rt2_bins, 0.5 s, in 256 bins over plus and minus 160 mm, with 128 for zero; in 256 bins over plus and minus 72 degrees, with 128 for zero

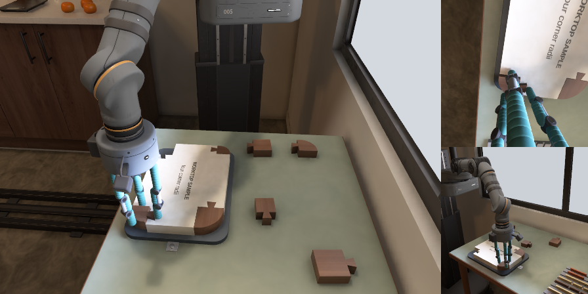R 638 -243 55, 0 0 -100, -70 71 0, 45. Base. Camera 1110 -109 567, -80 5 -60, 7 100 -1

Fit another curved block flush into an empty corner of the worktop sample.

0 128 128 127 128 128 128 145 128 128 128
